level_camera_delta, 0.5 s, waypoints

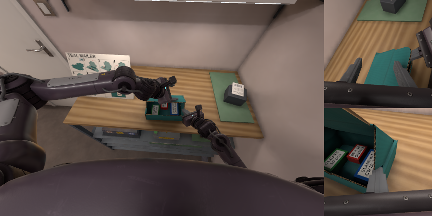R 136 601 354, -33 52 79, 92 1 39, 0. L 61 448 375, 59 65 48, 24 42 -87, 64. Base. Head 3 58. Camera 692, 0 85 53, 100 0 0

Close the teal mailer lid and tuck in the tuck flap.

R500509499500500498500 L499541474500499500500 B501500500
